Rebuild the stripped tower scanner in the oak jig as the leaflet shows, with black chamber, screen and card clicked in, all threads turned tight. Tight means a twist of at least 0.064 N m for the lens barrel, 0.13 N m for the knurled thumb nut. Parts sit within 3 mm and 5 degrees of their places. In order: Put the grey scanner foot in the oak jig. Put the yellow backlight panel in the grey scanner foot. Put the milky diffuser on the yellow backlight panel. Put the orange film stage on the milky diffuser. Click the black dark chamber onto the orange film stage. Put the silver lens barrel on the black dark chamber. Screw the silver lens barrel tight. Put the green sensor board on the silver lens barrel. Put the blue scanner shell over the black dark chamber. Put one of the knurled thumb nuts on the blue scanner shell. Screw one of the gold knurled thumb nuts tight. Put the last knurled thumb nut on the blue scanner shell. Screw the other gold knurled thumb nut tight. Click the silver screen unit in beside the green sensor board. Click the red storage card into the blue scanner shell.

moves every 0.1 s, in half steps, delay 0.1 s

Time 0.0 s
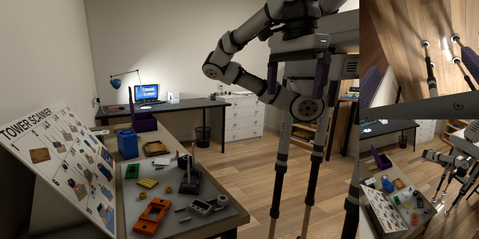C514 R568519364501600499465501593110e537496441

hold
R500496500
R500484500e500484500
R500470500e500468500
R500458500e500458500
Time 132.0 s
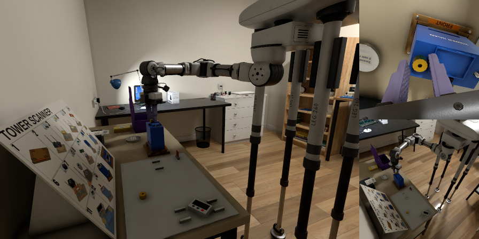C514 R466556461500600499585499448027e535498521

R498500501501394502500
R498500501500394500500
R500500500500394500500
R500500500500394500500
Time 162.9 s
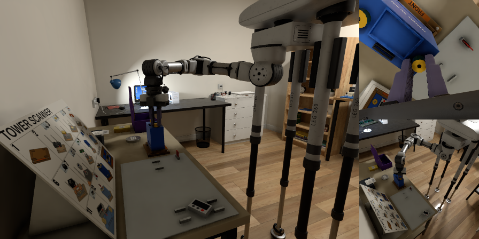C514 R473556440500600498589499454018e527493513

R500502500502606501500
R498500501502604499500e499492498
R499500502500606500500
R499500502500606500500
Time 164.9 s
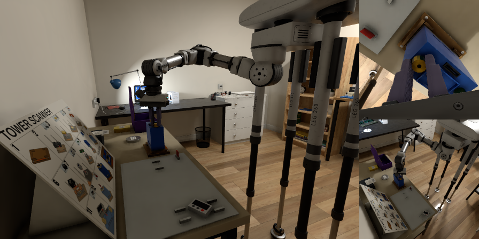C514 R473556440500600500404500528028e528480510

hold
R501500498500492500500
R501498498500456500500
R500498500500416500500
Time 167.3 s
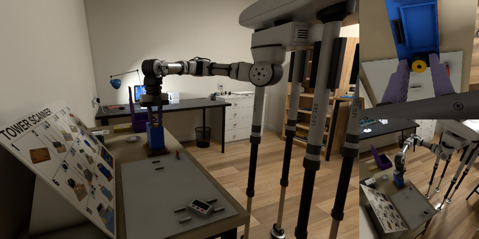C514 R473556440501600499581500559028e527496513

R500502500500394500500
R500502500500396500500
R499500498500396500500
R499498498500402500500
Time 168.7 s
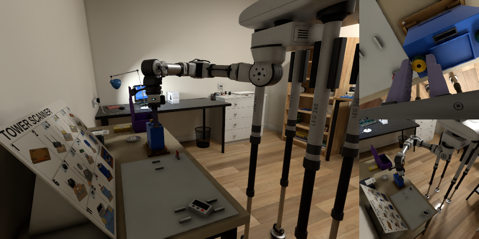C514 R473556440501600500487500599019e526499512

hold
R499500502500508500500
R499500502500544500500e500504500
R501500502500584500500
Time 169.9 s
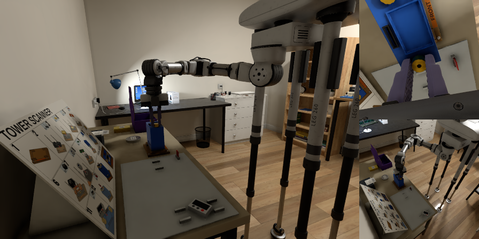C514 R473556440500600498600500510018e527496513

R499500502500604500500
R499500502502606499500e499490498
R500502500502606499500
R500502500502606501500
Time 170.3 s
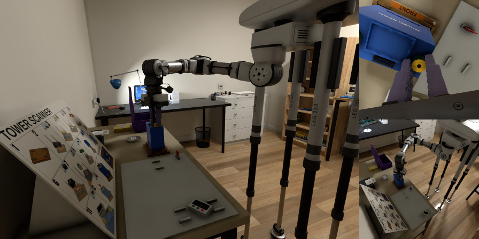C514 R473556440500600499577499437018e527494513

R500502500501606502500
R499500502500606500500
R499500502500606500500
R498502501502606499500e499490498
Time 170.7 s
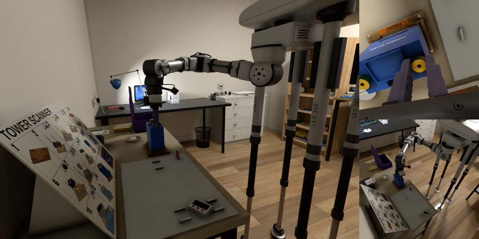C514 R473556440499600499509499400018e527490513

R498502501502604499500
R498502501502604499500
R499502502500606500500
R499502502500606500500
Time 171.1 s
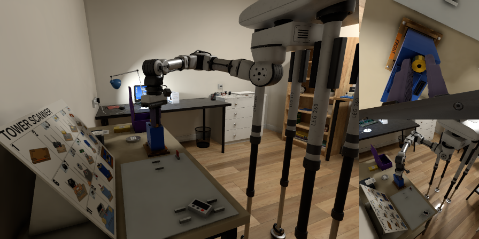C514 R473556440499600500436500423018e527487512

R499502502502606499500
R499502502502606499500
R499502502502604499500e498486492
R499502502500596500500
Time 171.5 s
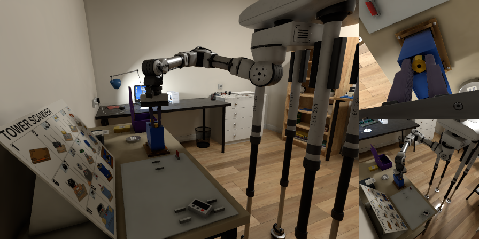C514 R473556440500600501400500491018e527483510

R499502502500562500500
R499502502502524499500
hold
hold
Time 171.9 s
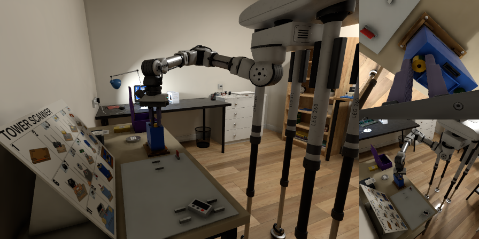C514 R473556440501600501404500528018e527481510

R499502502500500500510
R499502502500500500509
hold
hold
hold
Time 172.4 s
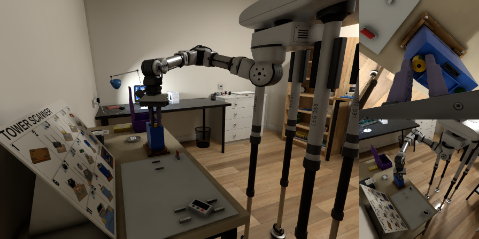C514 R473556440501600500404501529025e527481510

hold
R501500498500492500500
R502500499500456500500
R500498500500416500500
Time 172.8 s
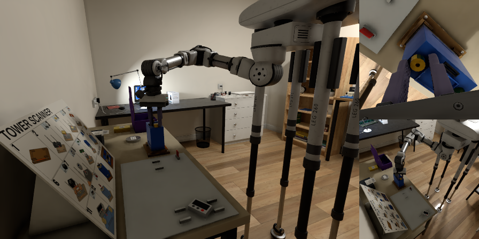C514 R473556440501600501404501526027e527481510

R500498500500398500500
R500500500500396500500
R500500500501394502500
R500500500501394502500
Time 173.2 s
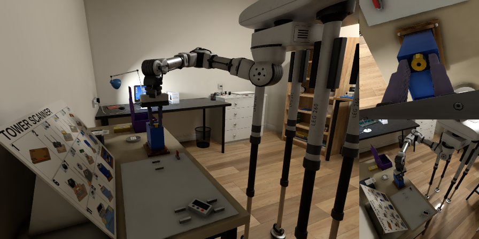C514 R473556440500600501409501459027e527484511

R502500501500394500500
R501500502500394500500
R500500500500396500500e500524506
R500500500500396500500
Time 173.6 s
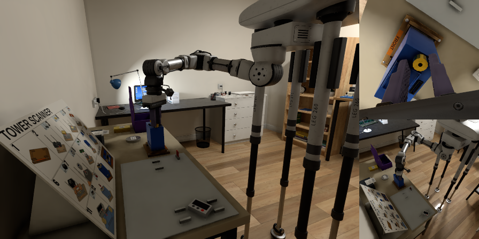C514 R473556440499600500465500406027e527488512

R501500502500394500500
R498498501500394500500
R500500500500394500500
R500502500500394500500
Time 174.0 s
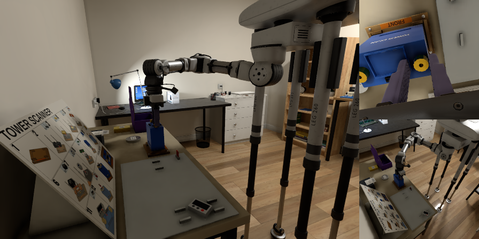C514 R473556440499600500542500409027e527492513

R500500500500394500500
R500500500500396500500
R500500500500396500500
R498500501500394500500
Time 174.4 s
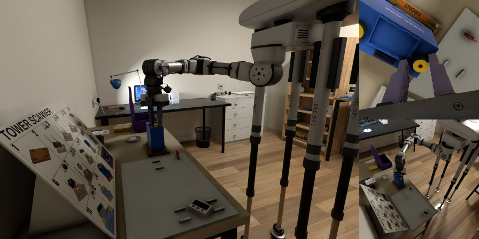C514 R473556440500600499594500466027e527494513

R498500501500394500500
R500500500500394500500
R500500500500394500500
R499500498500394500500
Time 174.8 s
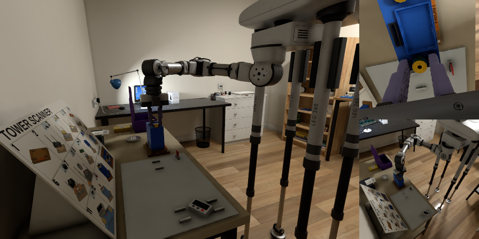C514 R473556441501600499591500543027e527496513

R499500498500396500500
R500500500500396500500
R500500500500394500500
R500500500500402500500
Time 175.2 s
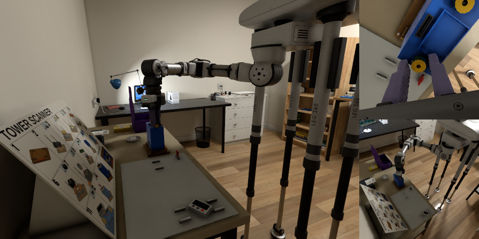C514 R473556440501600499534500594027e526498513

R500500500500438500500
hold
hold
R500500500500500500500
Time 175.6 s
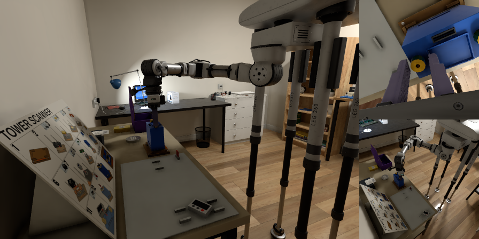C514 R473556440501600500487500599027e526499513

hold
hold
R500500500500500500473
hold
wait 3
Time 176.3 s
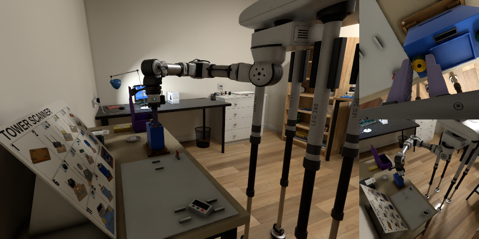C514 R473556440501600500487500599019e526499513

hold
R501500502500508500500
R501500502500544500500e500504500
R501500502500584500500
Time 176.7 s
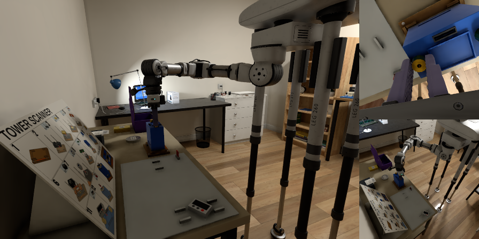C514 R473556440501600500493500600019e526499513

R501502502500602500500
R501500502500604500500
R499500502500606500500
R499500502500606500500
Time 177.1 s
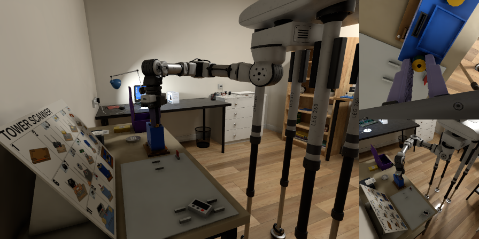C514 R473556440501600499563500578019e526498513

R501502502500606500500
R501502502500606500500e502494501
R501502502500606500500
R498502501500606500500
